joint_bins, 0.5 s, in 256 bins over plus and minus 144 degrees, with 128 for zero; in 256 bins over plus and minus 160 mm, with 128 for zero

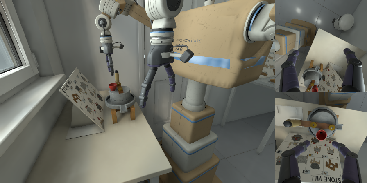R joints 124 21 -122 92 -71 31 72, 424 -228 287, -2 0 -100, 9 100 0, 62, tips 0 -40 146, 0 39 147. L joints 125 17 -112 106 -71 28 14, 369 161 297, 0 0 -100, 95 30 0, 126, tips 0 73 146, 0 -72 147. Torso joints 576. Base. Camera 574 448 469, -38 -83 -42, -90 43 -3

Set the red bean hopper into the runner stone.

done
